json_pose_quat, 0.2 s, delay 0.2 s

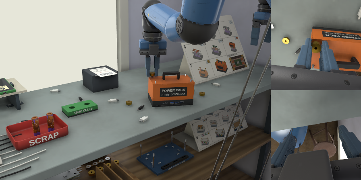R 351 -443 188, 0 0 -100, 0 -100 0, 94. L 479 60 108, 0 0 -100, -56 -83 0, 20. Base. Camera -272 706 417, 75 -56 -36, -60 -80 0
{"right": {"position": [0.351, -0.443, 0.188], "rotation": [0.000, 1.000, 0.000, 0.000], "gripper": 0.094}, "left": {"position": [0.479, 0.060, 0.108], "rotation": [0.001, 0.956, -0.293, -0.002], "gripper": 0.020}, "base": [0.000, 0.000, 0.000]}

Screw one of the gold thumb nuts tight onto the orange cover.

{"left": {"position": [0.479, 0.060, 0.105], "rotation": [0.001, 0.939, -0.345, -0.001], "gripper": 0.010}}
